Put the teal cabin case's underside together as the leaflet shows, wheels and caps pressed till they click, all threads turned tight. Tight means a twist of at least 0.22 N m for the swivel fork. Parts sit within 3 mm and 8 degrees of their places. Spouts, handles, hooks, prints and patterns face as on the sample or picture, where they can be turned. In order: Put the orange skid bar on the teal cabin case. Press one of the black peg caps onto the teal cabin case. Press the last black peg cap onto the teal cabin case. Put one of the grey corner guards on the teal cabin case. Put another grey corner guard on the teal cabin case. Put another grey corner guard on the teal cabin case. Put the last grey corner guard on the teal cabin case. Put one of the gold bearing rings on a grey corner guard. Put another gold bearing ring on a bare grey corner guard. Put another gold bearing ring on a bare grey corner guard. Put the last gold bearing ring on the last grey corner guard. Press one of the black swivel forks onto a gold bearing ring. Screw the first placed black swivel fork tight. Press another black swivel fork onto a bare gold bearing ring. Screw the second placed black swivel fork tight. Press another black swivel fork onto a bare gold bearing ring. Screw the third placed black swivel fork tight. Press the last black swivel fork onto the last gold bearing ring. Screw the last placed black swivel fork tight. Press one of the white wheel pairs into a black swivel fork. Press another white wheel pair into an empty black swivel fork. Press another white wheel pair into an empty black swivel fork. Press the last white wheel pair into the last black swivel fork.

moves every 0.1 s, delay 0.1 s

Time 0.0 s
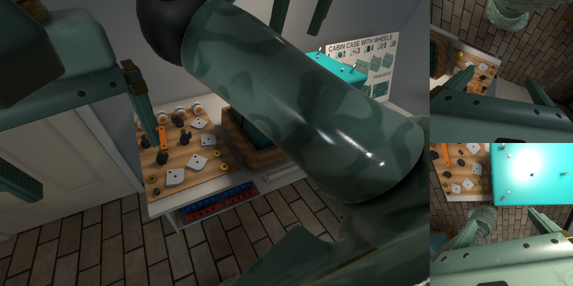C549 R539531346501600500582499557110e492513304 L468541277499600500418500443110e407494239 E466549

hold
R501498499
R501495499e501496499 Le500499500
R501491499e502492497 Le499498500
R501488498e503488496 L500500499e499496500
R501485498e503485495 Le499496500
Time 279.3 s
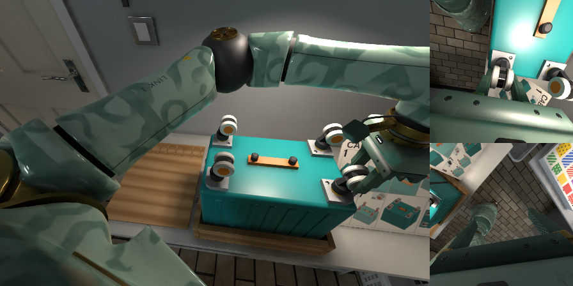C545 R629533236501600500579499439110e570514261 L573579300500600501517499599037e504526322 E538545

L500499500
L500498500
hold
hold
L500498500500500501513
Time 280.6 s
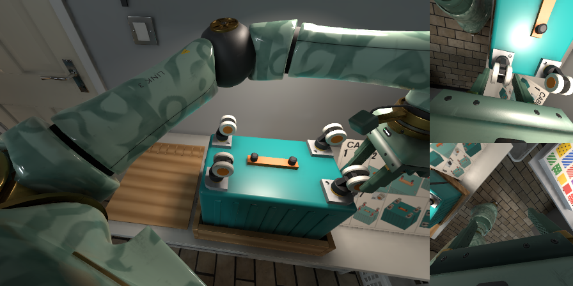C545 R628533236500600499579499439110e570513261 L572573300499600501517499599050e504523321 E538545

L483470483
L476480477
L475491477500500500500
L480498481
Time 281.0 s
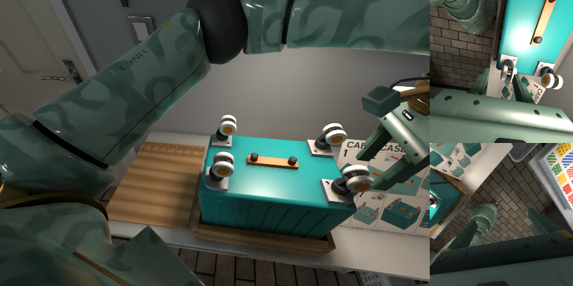C545 R629533236500600500579499439110e570513261 L565562292499600501517499599050e499513321 E538545

L487500488
L494500494
hold
L499500499
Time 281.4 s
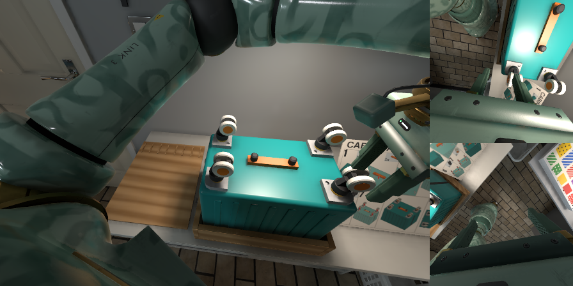C545 R628533236500600500579499439110e570513261 L561562289499600501517499599050e497511322 E538545

hold
hold
hold
hold
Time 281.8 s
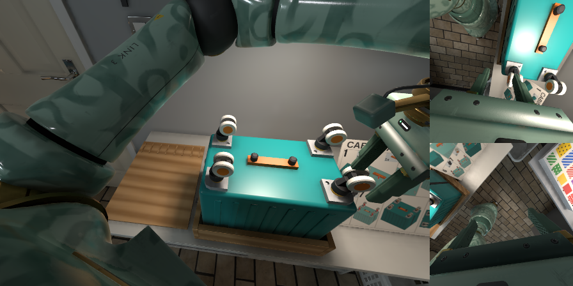C545 R628533236501600500579499439110e570513261 L561562289499600501517499599050e497511322 E538545

hold
hold
hold
hold
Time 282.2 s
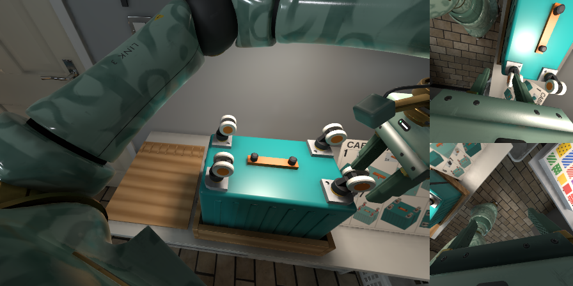C545 R628533236501600500579499439110e570513261 L561562289499600501517499599050e497511322 E538545

done
